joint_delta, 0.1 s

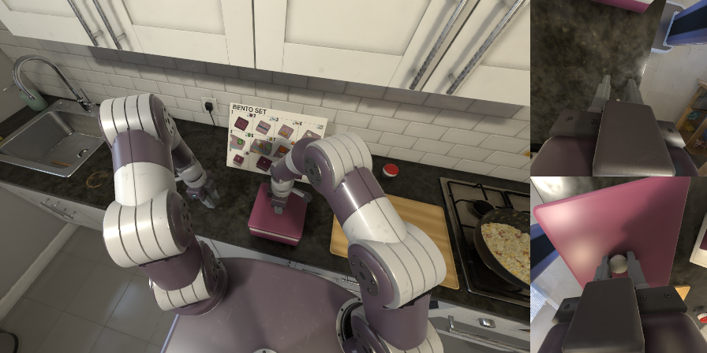R joints -37 35 29 86 -1 29 -52, 393 60 112, 1 -1 -100, 100 -1 1, 31. L joints 30 12 45 100 21 30 -139, 340 303 141, 0 -21 -98, -100 0 0, 30. Torso joints 872. Base. Camera 13 20 828, 57 15 -81, 25 -97 0

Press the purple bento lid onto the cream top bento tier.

R502498500501504500496490 L500501501499500499499500 B500500500
